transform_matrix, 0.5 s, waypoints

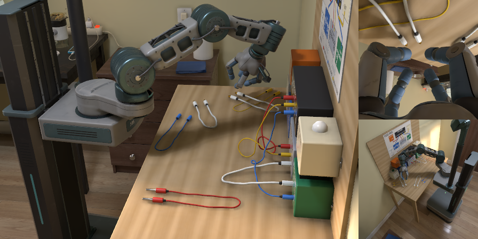R 467 365 879, -40 42 -81, -91 -7 41, 39, tips 0 -29 157, 29 0 157, 0 29 158, -28 0 157. Base. Camera 676 -1212 1551, -24 85 -47, 97 25 -5
matrix: -0.113 -0.908 -0.404 0.467 -0.904 -0.075 0.421 0.365 -0.412 0.413 -0.812 0.879; gripper: 0.039; thumb: 0.000 -0.029 0.157; index: 0.029 0.000 0.157; middle: 0.000 0.029 0.158; ring: -0.028 0.000 0.157
base: 0.000 0.000 0.000

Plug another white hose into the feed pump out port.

matrix: -0.067 -0.907 -0.417 0.455 -0.907 -0.118 0.404 0.388 -0.415 0.405 -0.814 0.847; gripper: 0.038; thumb: 0.000 -0.028 0.157; middle: 0.000 0.028 0.158; ring: -0.029 0.000 0.157
